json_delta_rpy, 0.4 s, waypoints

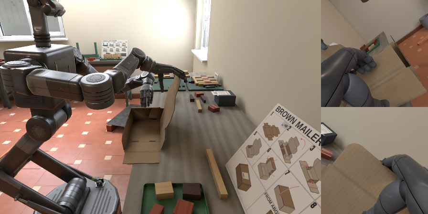R 602 13 1020, 39 8 -92, 90 16 40, 96, tips 15 -12 123, 20 112 122, 4 106 126, -13 107 121, -27 103 103. L 444 120 868, 0 -50 -86, 0 86 -50, 70, tips 15 -4 124, 21 -90 125, 4 -89 126, -12 -90 122, -27 -90 109. Base. Camera 556 -932 1304, -2 92 -39, 100 1 -2

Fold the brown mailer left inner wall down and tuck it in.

{"right": {"position": {"x": -70.0, "y": -0.8, "z": 10.0}, "rotation": {"roll": -0.6, "pitch": 2.3, "yaw": -0.1}, "thumb": {"thumb_x": 0.1, "thumb_y": 0.7, "thumb_z": 0.7}, "index": {"index_x": 1.4, "index_y": -9.4, "index_z": 3.7}, "middle": {"middle_x": 0.0, "middle_y": -0.3, "middle_z": 0.0}, "ring": {"ring_x": -0.2, "ring_y": 0.9, "ring_z": 0.2}, "little": {"little_x": -0.2, "little_y": 1.6, "little_z": -0.3}}, "left": {"position": {"x": -0.3, "y": 0.3, "z": -1.1}, "rotation": {"roll": -0.4, "pitch": 0.1, "yaw": -0.4}, "thumb": {"thumb_x": -0.2, "thumb_y": -0.2, "thumb_z": 0.1}, "index": {"index_x": -0.1, "index_y": -0.6, "index_z": 0.5}, "middle": {"middle_x": 0.2, "middle_y": 1.4, "middle_z": 0.3}, "ring": {"ring_x": -0.1, "ring_y": -0.6, "ring_z": 0.0}, "little": {"little_x": -0.3, "little_y": -1.6, "little_z": -0.1}}, "base": {"forward": -0.4, "left": 0.0, "turn_left": 0.0}}
